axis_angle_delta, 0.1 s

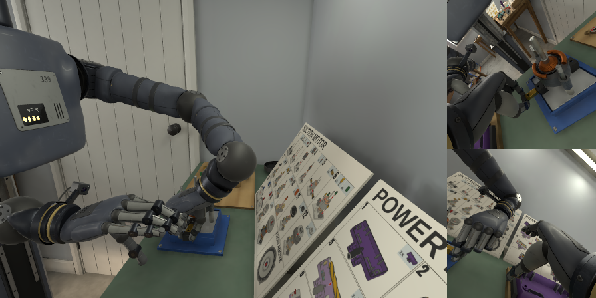R 414 -124 126, 76 11 -64, 65 -3 76, 96, tips 15 -12 123, 21 106 124, 4 106 125, -13 107 122, -28 104 102. L 423 -16 52, -6 0 -100, 99 -12 -6, 3, tips 19 -33 124, 19 -58 126, 7 -45 62, -10 -43 56, -22 -42 51. Base. Camera 561 -421 372, -12 95 -28, 99 12 -1

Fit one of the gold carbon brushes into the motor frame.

right position: 0.0 0.0 0.0; thumb: 0.0 0.0 0.0; index: 0.0 0.0 0.0; middle: 0.0 0.0 0.0; ring: 0.0 0.0 0.0; little: 0.0 0.0 0.0
left position: 0.0 0.2 0.0; gripper: 0.0; thumb: 0.2 -2.1 -0.8; index: 0.1 2.1 -0.9; ring: 0.0 0.0 0.0; little: 0.1 0.0 0.0
base: 0.0 0.0 0.0
